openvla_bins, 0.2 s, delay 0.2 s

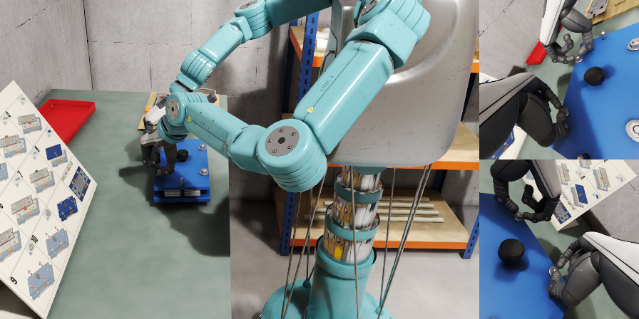R -199 -32 1221, -5 87 49, -90 17 -39, 1, tips 18 34 106, 19 57 109, 6 44 66. L -187 31 1109, -5 88 48, 80 32 -51, 1, tips 18 -35 107, 18 -58 109, 6 -43 67. Base. Camera 635, 5 -87 -49

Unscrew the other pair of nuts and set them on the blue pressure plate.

127 128 128 132 87 106 0 128 128 128 128 128 128 128 129 127 129 128 127 129 97 111 0 128 128 128 128 128 128 128 127 127 128 128 128
